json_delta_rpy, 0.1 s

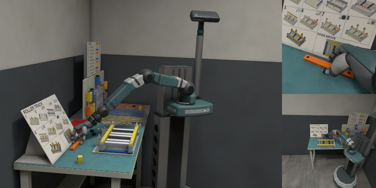R 146 -786 15, 45 -31 -84, -52 -85 4, 15, tips 16 26 124, 16 68 125, 6 43 74. Base. Camera 1754 -1152 628, -89 42 -19, 42 91 4

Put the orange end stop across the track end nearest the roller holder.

{"arm": {"grip": 0.09}}
